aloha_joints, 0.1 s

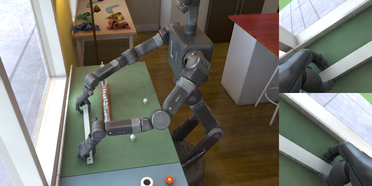R joints 62 2 -68 35 47 -52 34, 631 -45 821, -19 8 -98, 98 6 -18, 26, tips 15 27 124, 24 68 125, 6 68 125, -9 40 60, -21 39 55. L joints 44 26 -26 51 38 -61 7, 606 333 822, -17 -10 -98, -98 -5 17, 26, tips 15 -27 124, 24 -68 125, 6 -68 125, -9 -40 62, -21 -39 56. Torso joints 376. Base. Camera 475 1252 1893, -12 -80 -59, -99 16 0
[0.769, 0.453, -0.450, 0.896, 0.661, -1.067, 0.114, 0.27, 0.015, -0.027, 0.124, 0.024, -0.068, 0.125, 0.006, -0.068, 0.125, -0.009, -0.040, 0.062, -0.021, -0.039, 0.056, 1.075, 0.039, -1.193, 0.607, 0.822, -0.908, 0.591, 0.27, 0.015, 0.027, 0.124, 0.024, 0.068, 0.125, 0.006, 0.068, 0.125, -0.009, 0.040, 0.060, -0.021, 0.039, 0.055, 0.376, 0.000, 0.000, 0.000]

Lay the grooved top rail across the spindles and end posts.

[0.771, 0.470, -0.447, 0.959, 0.659, -1.120, 0.142, 0.12, 0.017, -0.046, 0.118, 0.023, -0.059, 0.122, 0.006, -0.057, 0.122, -0.010, -0.040, 0.060, -0.021, -0.039, 0.054, 1.087, 0.080, -1.189, 0.701, 0.813, -0.966, 0.626, 0.12, 0.017, 0.046, 0.118, 0.023, 0.057, 0.122, 0.006, 0.059, 0.121, -0.009, 0.040, 0.058, -0.021, 0.040, 0.053, 0.376, 0.000, 0.000, 0.000]
